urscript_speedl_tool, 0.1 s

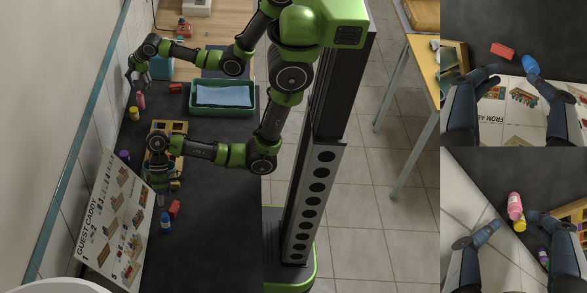R -334 1293 1516, -7 98 -16, 90 0 -44, 41, tips 0 -30 146, 12 29 147, -12 28 146. L -168 1288 908, 7 100 1, -1 1 -100, 43, tips 0 31 145, 12 -29 147, -12 -29 146. Base. Camera 1416, 2 74 67, 100 -2 0

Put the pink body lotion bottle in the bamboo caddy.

speedl(in_tool([0.000, 0.000, 0.000, 0.00, 0.00, 0.00]), a=5) # right
rq_move(172) # right
set_thumb([0.000, 0.000, 0.000]) # right
set_index([0.000, 0.000, 0.000]) # right
set_middle([0.000, 0.000, 0.000]) # right
speedl(in_tool([-0.006, 0.069, 0.006, 0.02, 0.03, -0.32]), a=5) # left
rq_move(168) # left
set_thumb([0.000, 0.000, 0.000]) # left
set_index([0.000, 0.000, 0.000]) # left
set_middle([0.000, 0.000, 0.000]) # left
set_base([0.000, 0.000, 0.00])
